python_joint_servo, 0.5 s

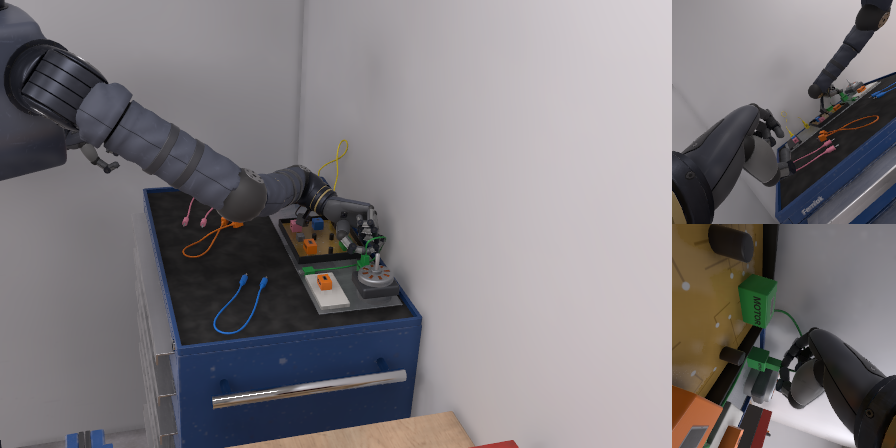R joints 48 32 -67 65 -8 -101 39, 567 -451 61, -41 -80 -43, 88 -47 4, 0, tips 17 39 106, 19 52 108, 7 45 62, -10 43 56, -22 42 51. L joints -30 36 -8 129 101 -22 -76, 365 115 123, 50 -55 -67, -44 50 -74, 8, tips 17 -30 106, 18 -64 108, 6 -43 74, -10 -40 66, -21 -39 60. Torso joints 894. Base. Camera -522 -1375 841, 65 61 -45, 70 -71 6
right.servo_j([0.840, 0.565, -1.172, 1.141, -0.131, -1.765, 0.678])
right.gripper.move(0.000)
right.move_thumb(0.017, 0.039, 0.106)
right.move_index(0.019, 0.052, 0.108)
right.move_middle(0.007, 0.045, 0.062)
right.move_ring(-0.010, 0.043, 0.056)
right.move_little(-0.022, 0.042, 0.051)
left.servo_j([-0.519, 0.627, -0.136, 2.251, 1.766, -0.377, -1.333])
left.gripper.move(0.008)
left.move_thumb(0.017, -0.030, 0.106)
left.move_index(0.018, -0.064, 0.108)
left.move_middle(0.006, -0.043, 0.074)
left.move_ring(-0.010, -0.040, 0.066)
left.move_little(-0.021, -0.039, 0.060)
torso.move(0.894)
base.move(0.000, 0.000, 0.000)

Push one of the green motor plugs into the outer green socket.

right.servo_j([0.838, 0.575, -1.170, 1.161, -0.122, -1.771, 0.667])
right.gripper.move(0.009)
right.move_thumb(0.018, 0.029, 0.107)
right.move_index(0.018, 0.065, 0.108)
right.move_middle(0.006, 0.044, 0.073)
right.move_ring(-0.010, 0.041, 0.062)
right.move_little(-0.021, 0.039, 0.059)
left.servo_j([-0.517, 0.630, -0.137, 2.252, 1.763, -0.375, -1.327])
left.gripper.move(0.009)
left.move_thumb(0.017, -0.030, 0.107)
left.move_index(0.017, -0.064, 0.108)
